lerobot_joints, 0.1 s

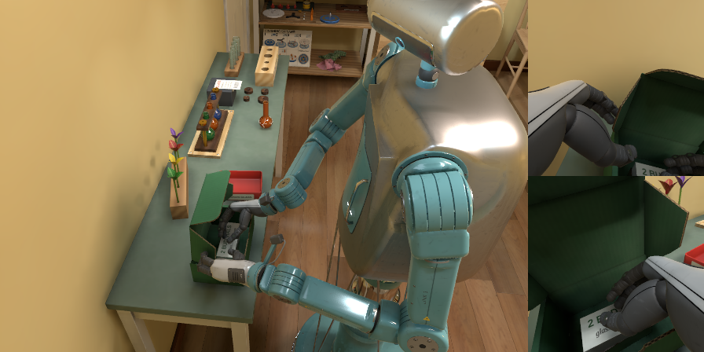R joints 31 20 -76 99 160 67 -35, 447 11 80, 42 65 -64, 77 -62 -12, 17, tips 15 31 124, 21 63 125, 4 62 124. L joints -12 11 -8 116 27 -31 46, 439 124 144, 40 -76 -50, -91 -41 -10, 48, tips 15 -17 124, 21 -81 126, 5 -79 125. Torso joints 435. Base. Camera 254 727 962, 9 -74 -67, -99 -12 0
{"right_j1.pos": 31.1, "right_j2.pos": 19.9, "right_j3.pos": -76.1, "right_j4.pos": 99.4, "right_j5.pos": 160.3, "right_j6.pos": 66.9, "right_j7.pos": -35.1, "right_grip.pos": 17, "right_thumb_x.pos": 15.3, "right_thumb_y.pos": 30.6, "right_thumb_z.pos": 124.0, "right_index_x.pos": 21.4, "right_index_y.pos": 62.9, "right_index_z.pos": 125.1, "right_middle_x.pos": 4.2, "right_middle_y.pos": 61.6, "right_middle_z.pos": 124.4, "left_j1.pos": -11.6, "left_j2.pos": 10.5, "left_j3.pos": -8.3, "left_j4.pos": 115.6, "left_j5.pos": 27.4, "left_j6.pos": -31.4, "left_j7.pos": 45.6, "left_grip.pos": 50, "left_thumb_x.pos": 14.9, "left_thumb_y.pos": -17.0, "left_thumb_z.pos": 124.2, "left_index_x.pos": 20.7, "left_index_y.pos": -81.1, "left_index_z.pos": 125.6, "left_middle_x.pos": 4.5, "left_middle_y.pos": -78.8, "left_middle_z.pos": 125.3, "t1.pos": 434.6, "forward.pos": 0.0, "left.pos": 0.0, "turn_left.pos": 0.0}

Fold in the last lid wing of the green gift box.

{"right_j1.pos": 30.8, "right_j2.pos": 19.7, "right_j3.pos": -76.3, "right_j4.pos": 98.3, "right_j5.pos": 160.6, "right_j6.pos": 66.3, "right_j7.pos": -34.8, "right_grip.pos": 22, "right_thumb_x.pos": 15.4, "right_thumb_y.pos": 30.5, "right_thumb_z.pos": 124.3, "right_index_x.pos": 21.5, "right_index_y.pos": 62.8, "right_index_z.pos": 125.2, "right_middle_x.pos": 2.9, "right_middle_y.pos": 71.3, "right_middle_z.pos": 128.4, "left_j1.pos": -12.1, "left_j2.pos": 4.2, "left_j3.pos": -10.8, "left_j4.pos": 117.6, "left_j5.pos": 16.2, "left_j6.pos": -34.0, "left_j7.pos": 53.2, "left_grip.pos": 48, "left_thumb_x.pos": 14.9, "left_thumb_y.pos": -18.1, "left_thumb_z.pos": 124.2, "left_index_x.pos": 20.8, "left_index_y.pos": -79.9, "left_index_z.pos": 125.6, "left_middle_x.pos": 4.5, "left_middle_y.pos": -78.1, "left_middle_z.pos": 125.3, "t1.pos": 434.4, "forward.pos": 0.0, "left.pos": 0.0, "turn_left.pos": 0.0}
